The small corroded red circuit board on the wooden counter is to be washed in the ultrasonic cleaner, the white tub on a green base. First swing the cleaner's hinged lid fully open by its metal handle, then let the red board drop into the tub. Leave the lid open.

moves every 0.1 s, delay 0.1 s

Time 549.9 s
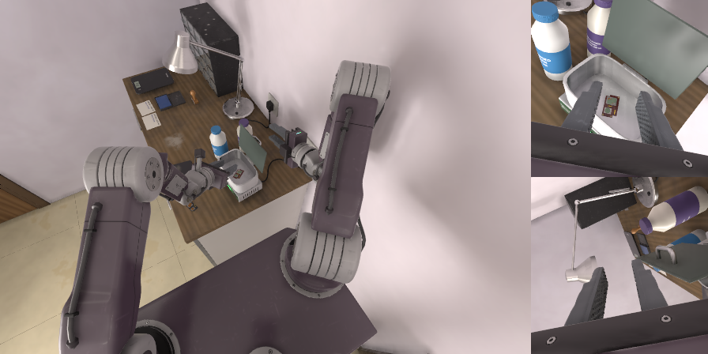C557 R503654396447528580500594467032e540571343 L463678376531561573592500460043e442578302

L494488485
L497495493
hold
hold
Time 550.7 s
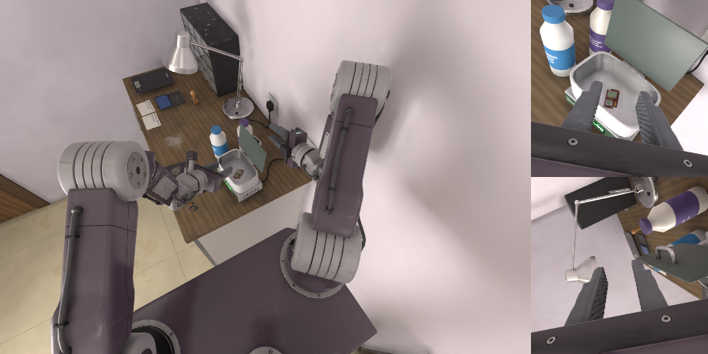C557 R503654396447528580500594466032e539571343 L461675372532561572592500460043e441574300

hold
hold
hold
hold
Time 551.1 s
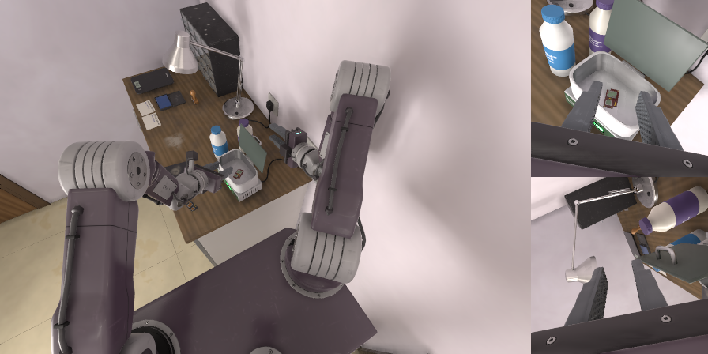C557 R503654396447528580500594466032e539571343 L462675372532561572592500460043e441574300

done
